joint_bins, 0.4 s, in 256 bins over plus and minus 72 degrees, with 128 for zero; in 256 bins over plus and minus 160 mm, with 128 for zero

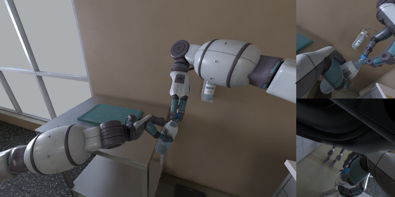R joints 123 13 -89 72 132 -112 -112, 666 58 276, 0 0 -100, -100 0 0, 20, tips 22 37 152, 30 75 153, 6 80 154. L joints 62 62 -48 130 32 -36 114, 663 93 176, 23 -88 -42, -97 -25 0, 52, tips 21 -20 153, 30 -92 154, 6 -93 155. Torso joints 472. Camera 207 30 564, 85 30 -44, 33 -94 0

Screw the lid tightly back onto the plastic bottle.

128 128 128 128 128 128 128 10 128 128 128 128 128 128 128 128 128 111 118 139 124 109 145 143 81 129 129 128 128 128 128 128 128 128 129
